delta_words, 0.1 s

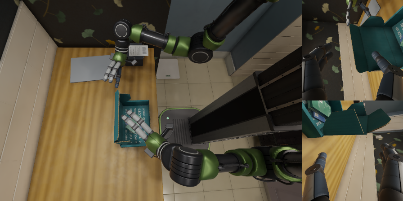R -133 629 309, -24 27 -93, -8 -96 -26, 126, tips 0 -75 145, 12 74 146, -12 75 146. L -31 526 100, -71 28 64, 20 96 -21, 97, tips 0 58 145, 12 -56 147, -12 -57 147. Base. Camera 1675, 6 94 33, 100 -7 0

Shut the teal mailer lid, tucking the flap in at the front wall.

R left 25 down 19 near 27 tipnear 7 ccw 6 tipleft 2t500500500i500500500m500500500 L left 31 up 1 away 24 tipnear 3 ccw 6 tipright 6 open 1t500500500i500500500m500500500 B500500500
